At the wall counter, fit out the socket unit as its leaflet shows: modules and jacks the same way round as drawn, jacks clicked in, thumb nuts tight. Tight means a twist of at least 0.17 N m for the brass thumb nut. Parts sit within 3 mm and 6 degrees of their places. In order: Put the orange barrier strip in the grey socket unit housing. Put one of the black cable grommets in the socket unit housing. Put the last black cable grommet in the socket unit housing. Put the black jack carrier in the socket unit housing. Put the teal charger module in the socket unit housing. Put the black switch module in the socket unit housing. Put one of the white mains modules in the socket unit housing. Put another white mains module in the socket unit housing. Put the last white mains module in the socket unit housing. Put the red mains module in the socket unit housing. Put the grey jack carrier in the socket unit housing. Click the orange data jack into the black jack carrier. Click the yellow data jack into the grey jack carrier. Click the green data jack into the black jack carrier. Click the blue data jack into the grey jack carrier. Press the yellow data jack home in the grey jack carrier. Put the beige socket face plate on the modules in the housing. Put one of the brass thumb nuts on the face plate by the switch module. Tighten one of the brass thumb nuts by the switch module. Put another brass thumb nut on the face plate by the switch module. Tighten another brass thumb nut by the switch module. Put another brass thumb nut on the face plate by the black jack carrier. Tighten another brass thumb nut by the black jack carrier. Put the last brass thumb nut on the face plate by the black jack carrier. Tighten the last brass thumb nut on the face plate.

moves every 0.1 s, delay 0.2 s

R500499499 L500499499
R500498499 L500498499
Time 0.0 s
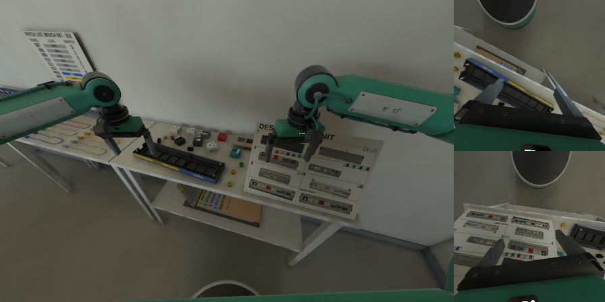C542 R546584332500600500400500498110e634543303 L422591348500600500400500498110e354548286 E498542

R500495499e500497501 L500495499e501496502
R501491499e500492501 L501491499e501492502
R501487499e500488500 L501487499e501487502
R500484498e499485500 L501483498e501483502
R500479499e499482501 L500479499e501482502
R500475499e499479501 L500475499e501479502
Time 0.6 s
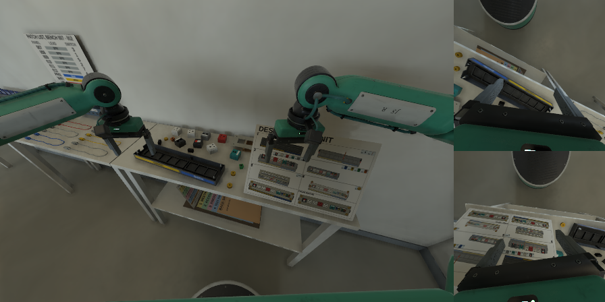C542 R546584332500600500400500498110e634543303 L422591348500600500400500497110e354548286 E498542

R500474499e499478501 L500473499e501478502
R501476499e499478501 L500475499e501478502
R501477499e499478501 L501477499e501478502
R501476499e499478501 L501477499e501478502
R500476499e499478501 L500476499e501477502
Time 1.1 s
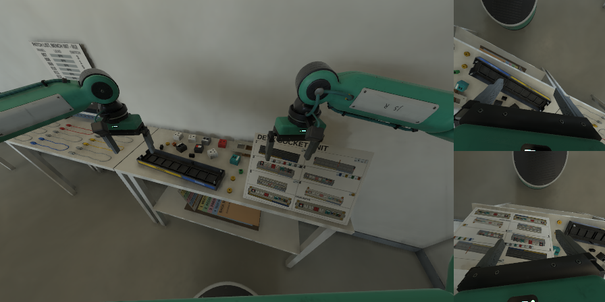C542 R546582332500600500400500498110e634542303 L422589348500600500400500498110e354548286 E498542

R500477498e499479501 L500477499e501478501
R500479498e499480501 L500478499e501480502
R500479499e499480501 L501478498e501480502
R501479499e499480501 L500479499e501480502
R501479499e500480501 L500479499e501479502
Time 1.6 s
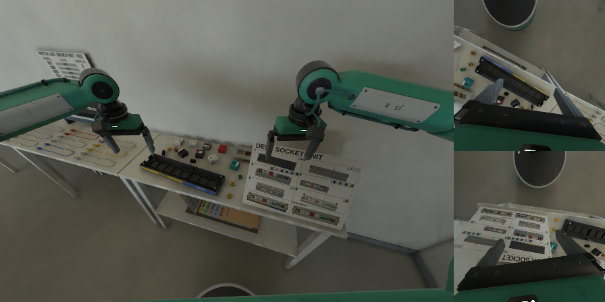C542 R546582332500600500400500498110e634542303 L422589349500600500400500498110e354547286 E498542

R500478499e500479501 L500478499e501478502
R500477499e499478501 L501477498e501478502
R500478499e499478501 L501477498e501478502
R501477499e499478501 L500477499e501478502
R501477498e499478501 L500477499e501478502
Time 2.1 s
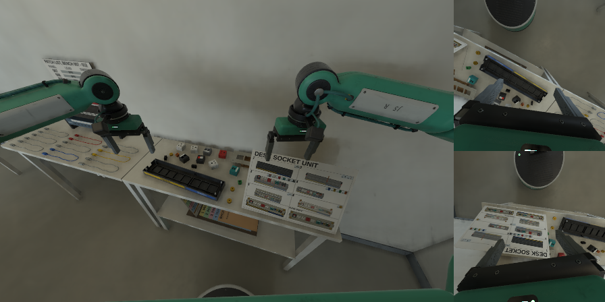C542 R546582332500600500400500498110e634542303 L422589348500600500400500497110e354548286 E498542

R500474498e499477501 L500474499e501476502
R500475499e499477501 L501475498e501476502
R500477499e499478501 L501477499e501477502
R501478499e499479501 L500478499e501478502
R501477499e499478501 L500476499e501478502
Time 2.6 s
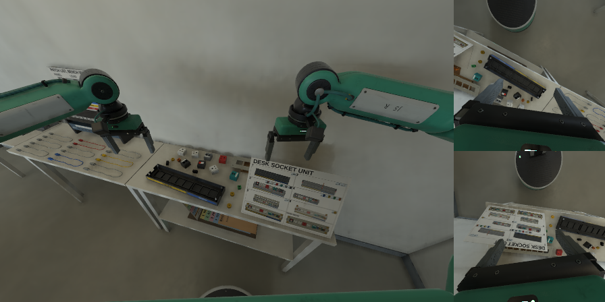C542 R546582332500600500400500498110e634542302 L422589348500600500400500497110e354548286 E498542

R500477499e499478501 L500476498e501478502
R500477498e499478501 L501477498e501478502
R500476498e499478501 L501477499e501478502
R501476499e499479501 L501477499e501478502
R501478499e499479501 L500477499e501479502
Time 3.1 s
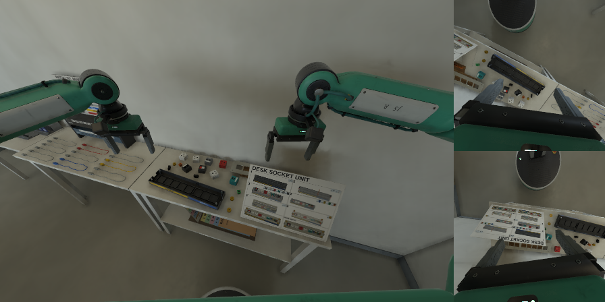C542 R546582332500600500400500498110e634542302 L422589348500600500400500497110e354548285 E498542

R501480498e500480501 L500479499e501479502
R500483498e500480501 L500482499e501479502
R500486499e499484501 L500486498e501484502
R500491499e499491501 L501491498e501490502
R500495499 L501495499
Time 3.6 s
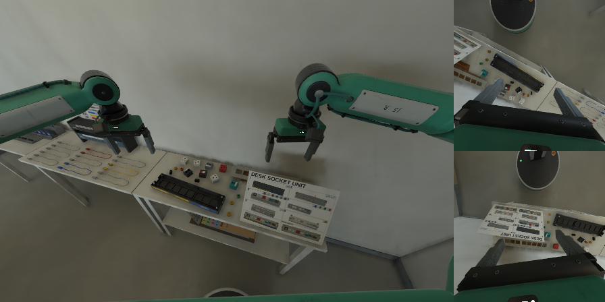C542 R546584332500600500400500498110e634542302 L422591348500600500400500498110e354548285 E498542

hold
hold
hold
R501498498
hold
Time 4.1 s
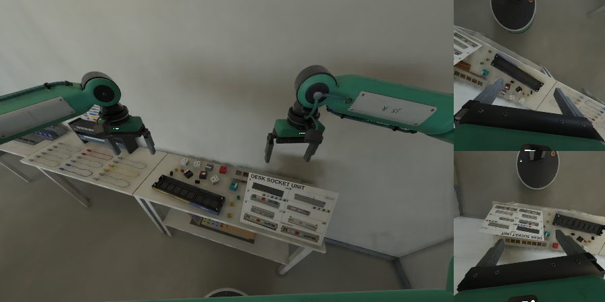C542 R546584332500600500400500498110e634543302 L422591348500600500400500498110e354548285 E498542

B503500495
B509499484
B518497470
B526495457
B533494446
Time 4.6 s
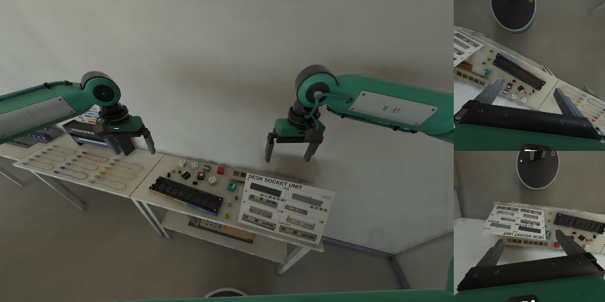C542 R547583333500600501400500498110e634543305 L422590349500600500400500498110e354548284 E498542

B538493436
B542492429
B545491426
B545491425
B543491426
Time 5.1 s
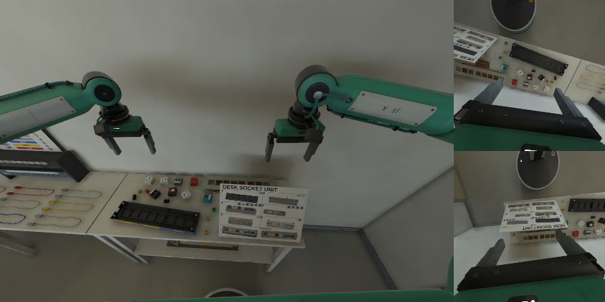C543 R547584332500600500400500498110e632543303 L422591349500600500400500498110e353548279 E498542

B540492431
B536493440
B529495451
B522496464
L498498495 B513498478
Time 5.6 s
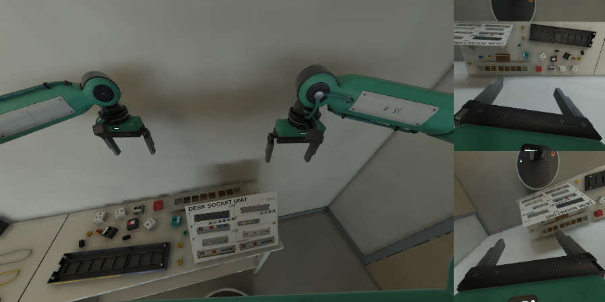C543 R546584331500600500400500498110e632543302 L422591348500600500400500498110e352548280 E498542

hold
hold
hold
hold
hold
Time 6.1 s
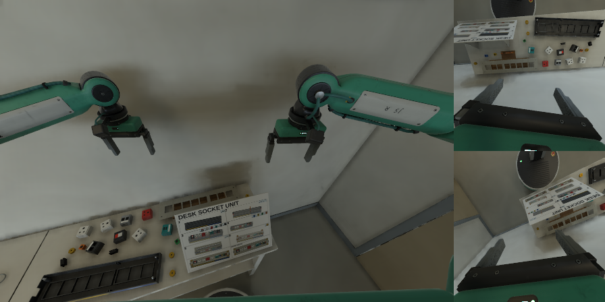C542 R546583331500600500400500498110e634543302 L422590348500600500400500497110e354548285 E498542

hold
hold
hold
hold
hold
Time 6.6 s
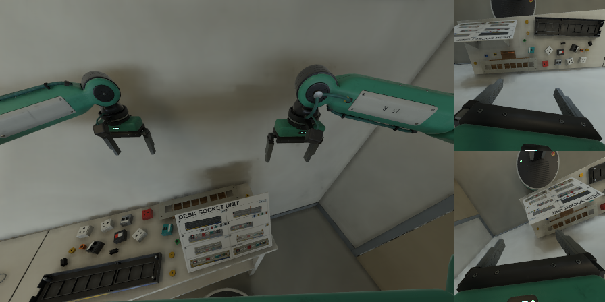C543 R546584332500600500400500498110e634543302 L422591348500600500400500498110e354548285 E498542

hold
E511510
E534529
E557548
E563554
